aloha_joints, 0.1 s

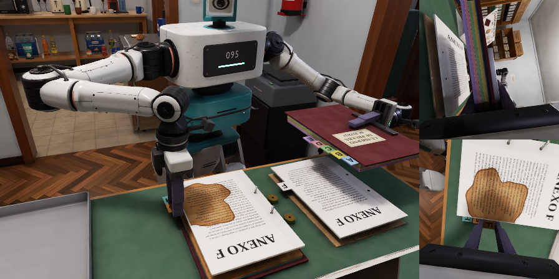R joints 88 70 -87 115 -90 91 -34, 400 -329 54, 0 0 -100, 98 -19 0, 33. L joints 32 49 -25 77 144 -84 5, 479 197 155, 0 -100 1, 0 1 100, 37. Torso joints 326. Base. Camera 907 -564 536, -74 48 -48, 53 85 2
[0.563, 0.857, -0.441, 1.344, 2.509, -1.464, 0.082, 0.29, 1.537, 1.230, -1.522, 2.014, -1.574, 1.592, -0.596, 0.26, 0.326, 0.000, 0.000, 0.000]

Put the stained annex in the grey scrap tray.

[0.557, 0.855, -0.436, 1.348, 2.523, -1.462, 0.080, 0.00, 1.567, 1.238, -1.492, 2.017, -1.540, 1.629, -0.599, 0.18, 0.327, 0.000, 0.000, 0.000]
